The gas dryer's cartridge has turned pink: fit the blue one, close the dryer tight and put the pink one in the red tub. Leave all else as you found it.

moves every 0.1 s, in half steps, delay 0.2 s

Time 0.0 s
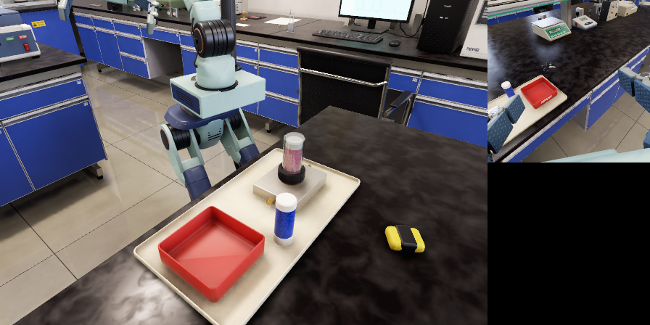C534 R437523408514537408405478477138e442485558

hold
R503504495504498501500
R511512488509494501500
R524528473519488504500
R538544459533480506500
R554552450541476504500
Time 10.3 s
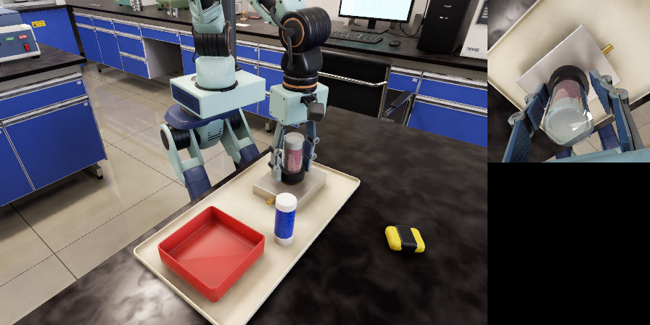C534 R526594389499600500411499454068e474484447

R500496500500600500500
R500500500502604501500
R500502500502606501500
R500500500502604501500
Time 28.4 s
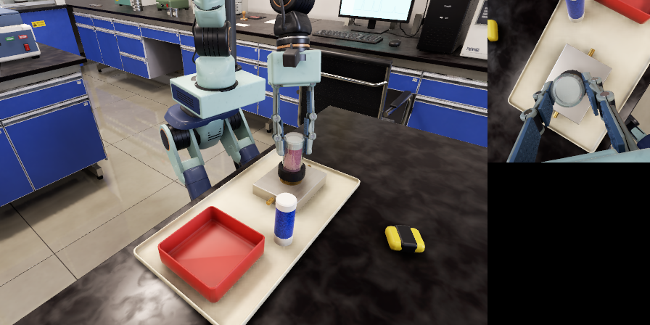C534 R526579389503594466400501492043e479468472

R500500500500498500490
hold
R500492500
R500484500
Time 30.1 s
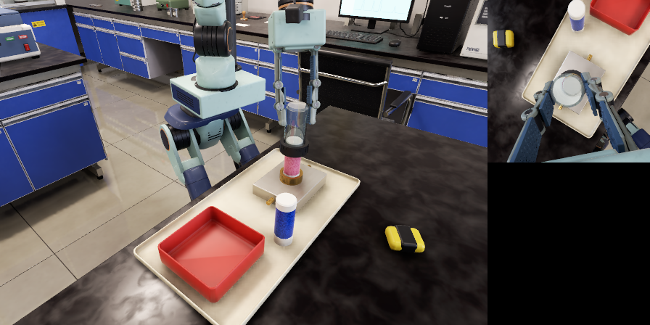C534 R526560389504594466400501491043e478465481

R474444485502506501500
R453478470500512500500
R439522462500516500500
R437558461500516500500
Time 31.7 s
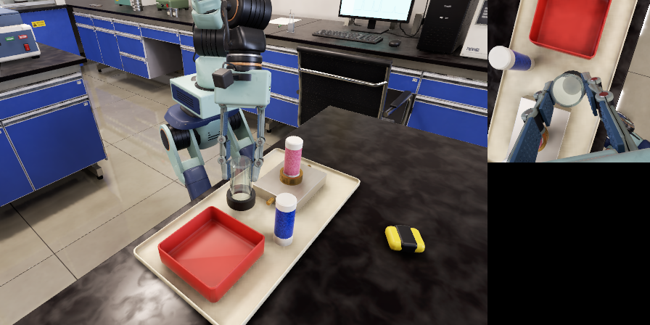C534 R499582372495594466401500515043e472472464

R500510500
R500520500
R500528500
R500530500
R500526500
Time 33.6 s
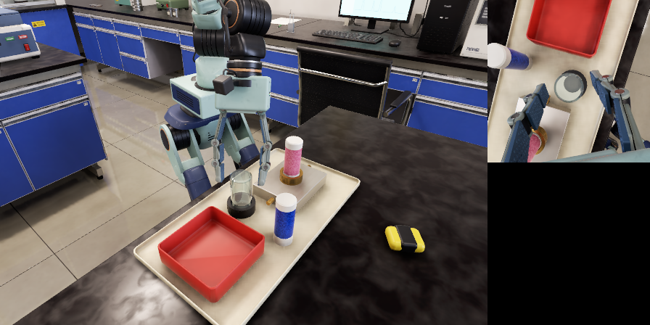C534 R499583372495594466401500515070e472472463

R552438541500486500500
R566458553502484501500
R575472560502482501500
R577480561500480500500
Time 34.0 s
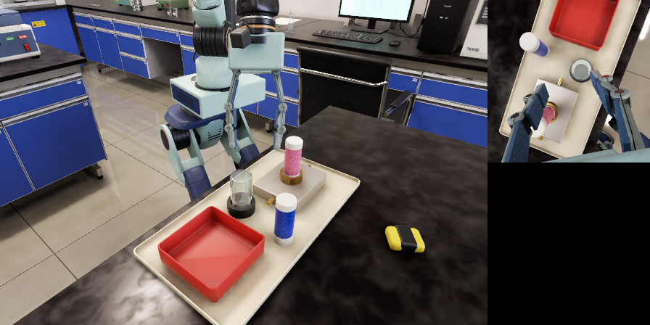C534 R507568379498594466400500507070e474467474

R569488555501482498500
R557494544501486498500
R535508527
R514516512500496500500
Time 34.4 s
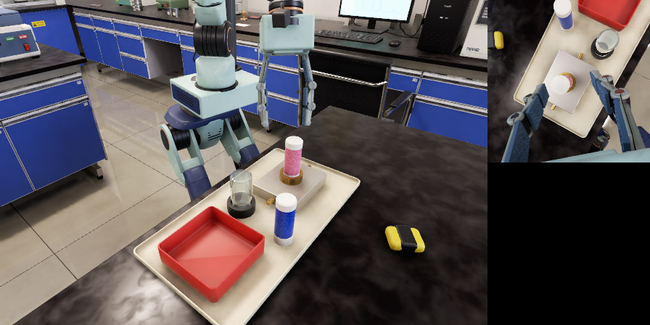C534 R521564391502594465400500495070e478464483

R503514502
hold
hold
R500500500
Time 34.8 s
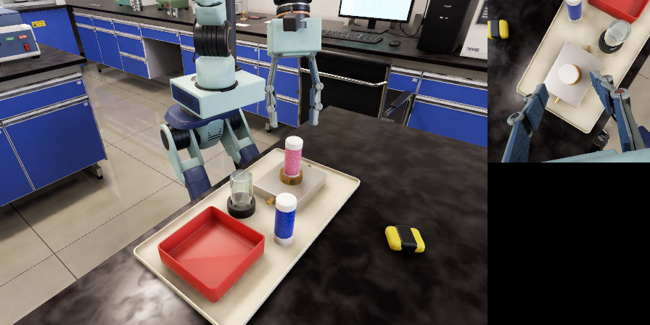C534 R526566395503594465400500491070e479464485

R500502500500500500490
R499510497
R500518493
R500534486
R500548483502502501500
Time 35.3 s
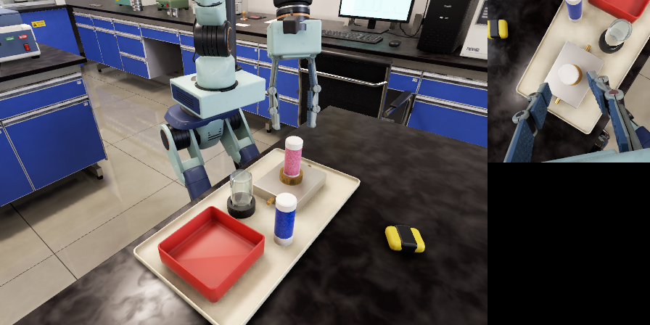C534 R526568394503594466400500491060e479464484

R498548482
R500540486
R500530490
R500520493
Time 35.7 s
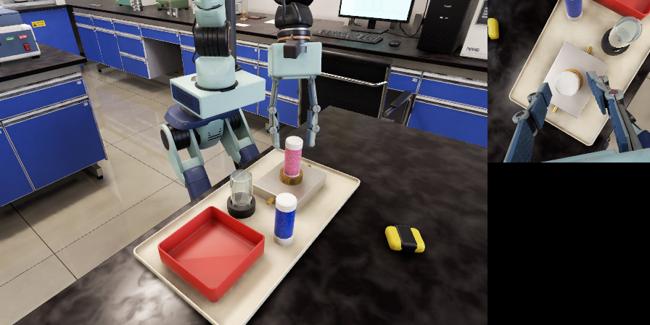C534 R526576391502594467400500492060e479467475

R501510496
hold
hold
R500500500500500500460
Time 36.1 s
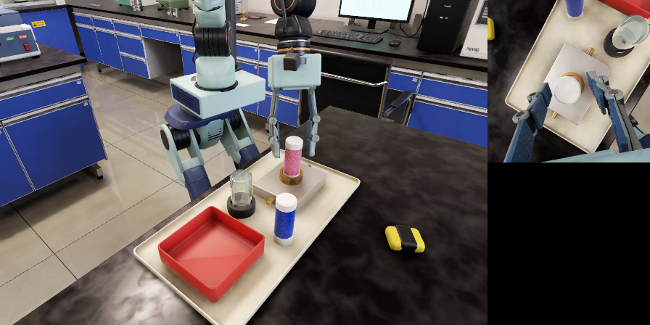C534 R526581389502594466400500492060e479468471

R500500500500500500460
R500500500500500500460
R500500500500500500460
R500500500500500500462
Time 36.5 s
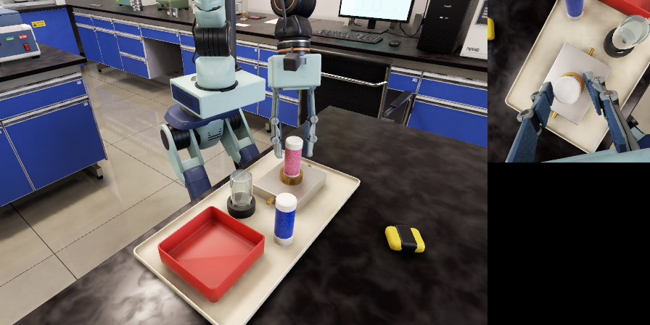C534 R526581389502594466400500492045e479468471

hold
hold
hold
R500488500
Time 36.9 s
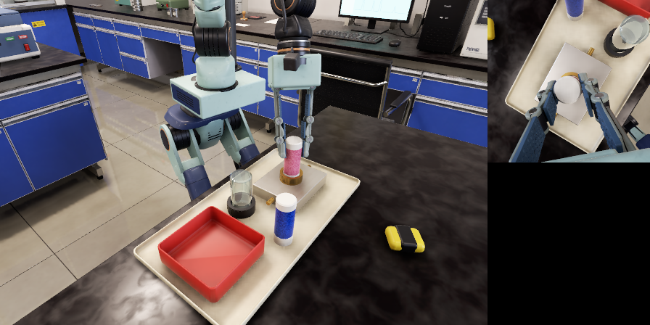C534 R526581389502594466400500492034e479468471

R500474500
R500450500
R500432500
R495424494
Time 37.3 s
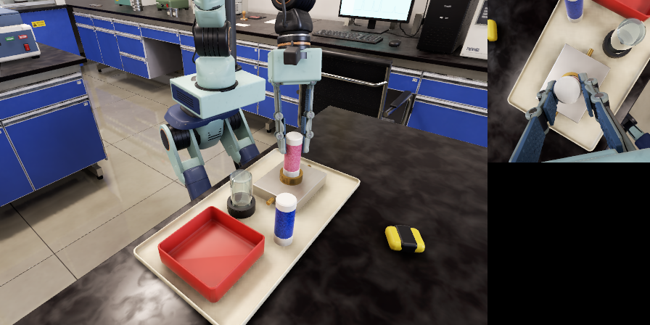C534 R526578389502594466400500492034e479468473

R485428483501504498500
R466452457501508498500
R447480436500512500500
R434498423500516500500
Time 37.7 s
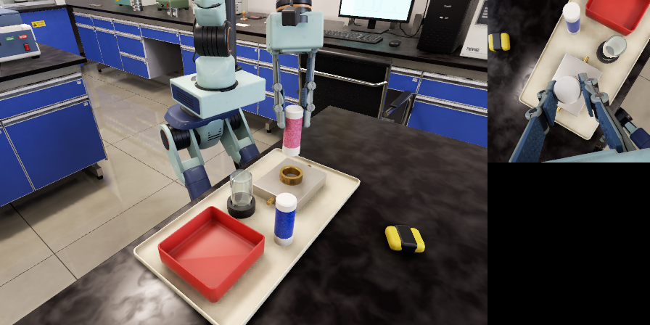C534 R524561386502594466400500494034e478465479

R434502423500516500500e474524446
R434504423498516499500
R433504422497516501500
R434504423497516501500
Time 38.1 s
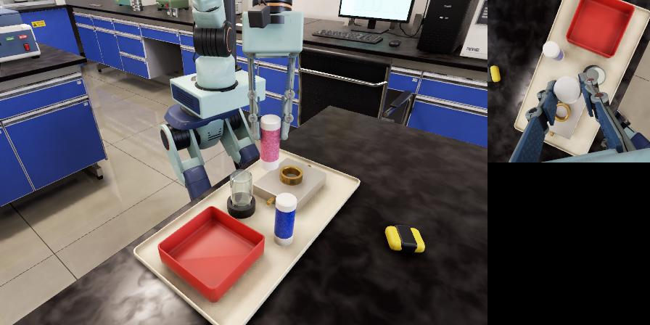C534 R510561370499595468400500505034e474469469

R436506424499516502500
R436512424499516502500
R440522429497514501500
R454542446497510501500
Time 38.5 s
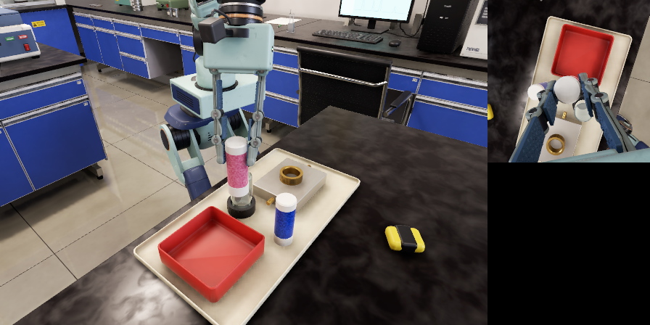C534 R496562352494595468402500517034e470477457

R471556468497506501500
R490548486497504501500
R499530497
R501514503
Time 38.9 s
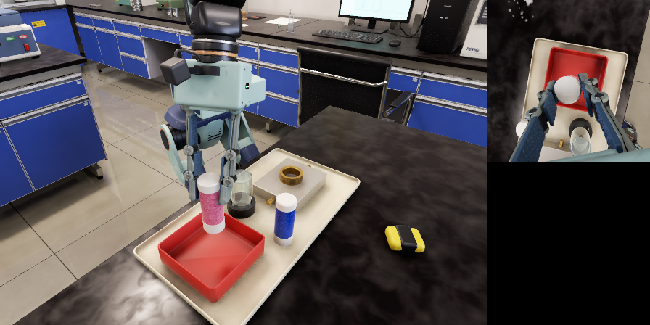C534 R487572342492594468403500524034e468485447

hold
hold
R500498500
R500500500
R500508500
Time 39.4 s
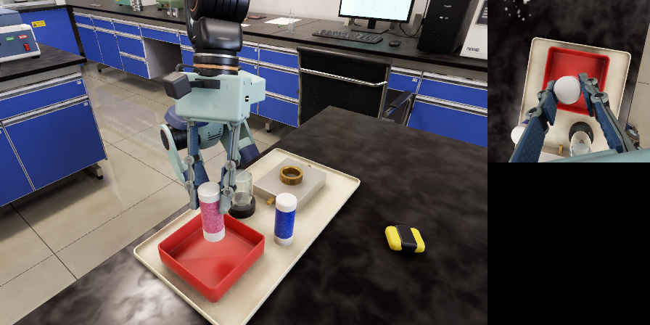C534 R487575342492594467403500525034e468486446

R500518500
R500534500
R500544500
R502540501
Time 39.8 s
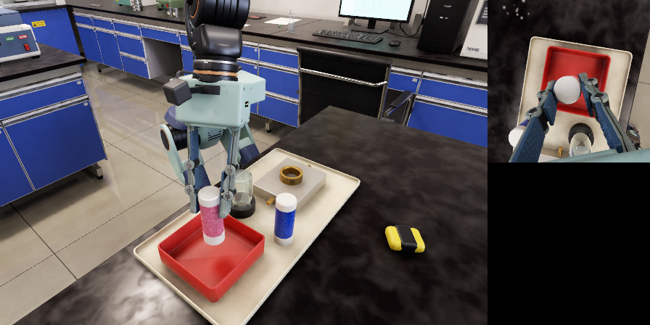C534 R487577342492594467403500525034e468486445

R502528501
R500520500
R500516500500500500526
hold
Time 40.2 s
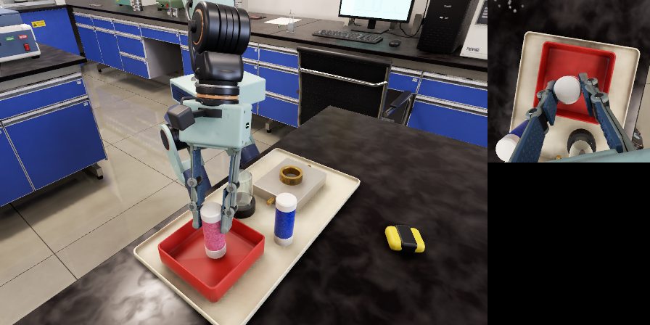C534 R487586342492594467403500525034e468488443

hold
hold
hold
hold
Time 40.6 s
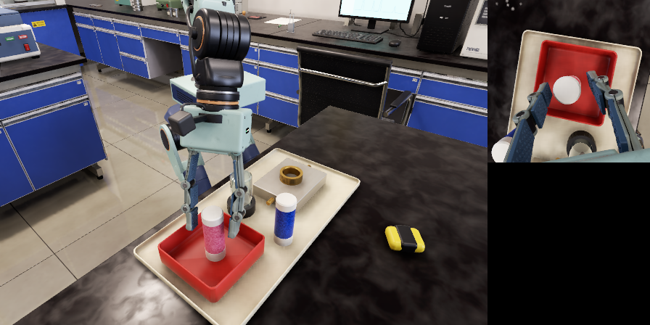C534 R487587342492594467403500525060e468489442

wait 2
R500488500500500500510
R500470500
R500444500
R507428505500498500500
